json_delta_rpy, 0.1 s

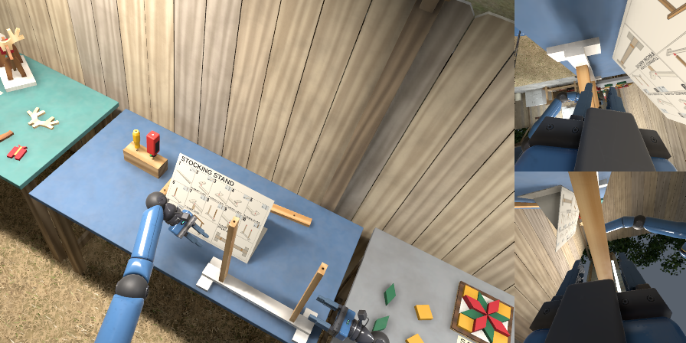R 569 -311 190, 22 98 0, -98 22 1, 66. L 714 147 141, -7 -81 -58, 89 -32 33, 30. Base. Camera -49 -55 1544, 64 5 -77, 25 -96 15

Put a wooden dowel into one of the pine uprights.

{"left": {"position": {"x": 8.8, "y": 21.5, "z": -2.4}, "rotation": {"roll": 5.2, "pitch": -3.6, "yaw": -0.9}}}
